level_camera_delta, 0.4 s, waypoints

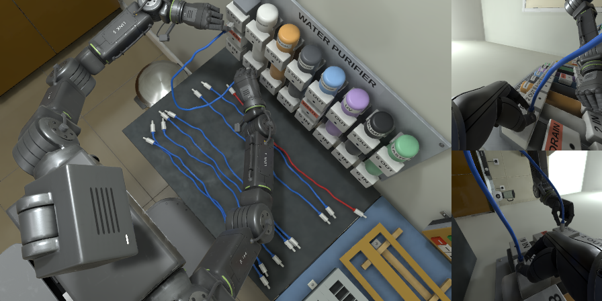R 61 1136 543, 17 57 80, -55 -62 56, 1, tips 18 31 104, 13 51 105, 5 38 52, -8 36 47, -18 35 43. L -2 977 600, 86 51 5, -46 72 52, 1, tips 14 -31 104, 13 -52 105, 6 -38 52, -9 -36 47, -19 -35 42. Base. Camera 1286, 0 97 26, 100 0 0

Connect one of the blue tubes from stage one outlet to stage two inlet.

R501502501496509505499t499530483i507469483m500500500r500500500l500500500 L506502509503505497499t503470483i507531483m500500500r500501500l500500500 B500500500
